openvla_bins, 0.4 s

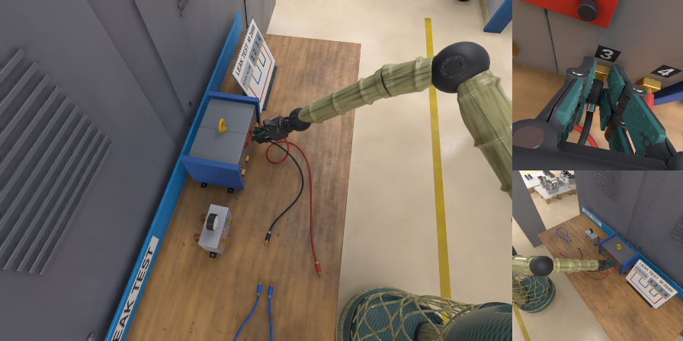R 13 -147 1176, -65 18 74, 24 -88 42, 17. Base. Camera 1066, -6 -45 -89

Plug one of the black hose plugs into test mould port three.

128 128 128 128 129 128 72 128 128 128
